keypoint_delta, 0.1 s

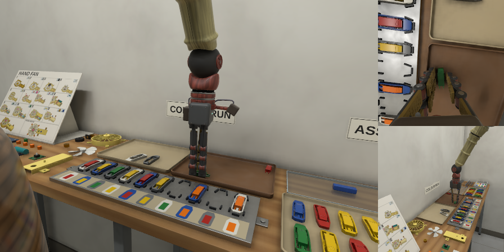R 38 238 550, 0 100 -1, 25 1 97, 24. Base. Camera 267, 1 22 98, 100 -4 0

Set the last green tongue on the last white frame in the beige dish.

R500500500504500515496500484
